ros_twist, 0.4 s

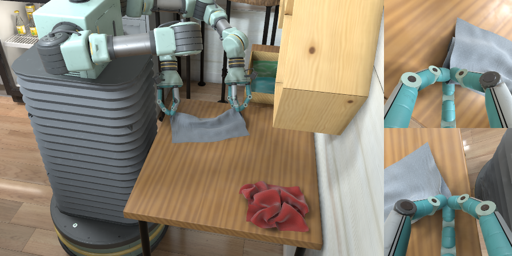R 314 -11 40, 16 -53 -84, -69 54 -47, 0, tips 0 -10 145, 6 4 144, -5 4 144. L 555 64 40, 17 -52 -84, -26 -84 47, 0, tips 0 9 144, 5 -1 143, -8 -4 144. Base. Camera 621 -1096 846, -16 77 -62, 98 21 0

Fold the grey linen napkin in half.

right_twist: {linear: {x: -0.007, y: 0.042, z: -0.037}, angular: {x: -0.05, y: -0.03, z: 0.00}}
right_gripper: {position: 0.000}
right_thumb: {thumb_x: 0.000, thumb_y: 0.000, thumb_z: 0.000}
right_index: {index_x: 0.000, index_y: 0.000, index_z: 0.000}
right_middle: {middle_x: 0.000, middle_y: 0.000, middle_z: 0.000}
left_twist: {linear: {x: -0.005, y: 0.041, z: -0.037}, angular: {x: -0.05, y: -0.01, z: -0.01}}
left_gripper: {position: 0.000}
left_thumb: {thumb_x: 0.000, thumb_y: 0.000, thumb_z: 0.000}
left_index: {index_x: 0.000, index_y: 0.000, index_z: 0.000}
left_middle: {middle_x: 0.000, middle_y: 0.000, middle_z: 0.000}
cmd_vel: {linear: {x: 0.000, y: 0.000}, angular: {z: 0.000}}
